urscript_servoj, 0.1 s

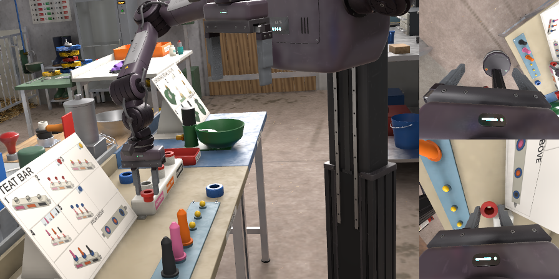R joints 65 72 -103 104 -55 -16 79, 360 -352 105, 1 0 -100, 64 -77 0, 39. L joints 140 35 -125 105 -78 37 152, 467 182 482, 0 0 -100, 0 -100 0, 110. Torso joints 899. Base. Camera 1075 863 639, -59 -76 -28, -77 63 -9
servoj([1.1360, 1.2545, -1.8001, 1.8211, -0.9594, -0.2811, 1.3707]) # right
rq_move(164) # right
servoj([2.4428, 0.6028, -2.1760, 1.8303, -1.3545, 0.6517, 2.6518]) # left
rq_move(0) # left
set_torso([0.899])
set_base([0.000, 0.000, 0.0000])

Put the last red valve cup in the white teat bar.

servoj([1.1470, 1.4086, -1.7853, 1.8786, -0.9714, -0.2458, 1.2783]) # right
rq_move(177) # right
servoj([2.4421, 0.6016, -2.1769, 1.8280, -1.3542, 0.6516, 2.6503]) # left
set_base([0.000, 0.000, 0.0003])
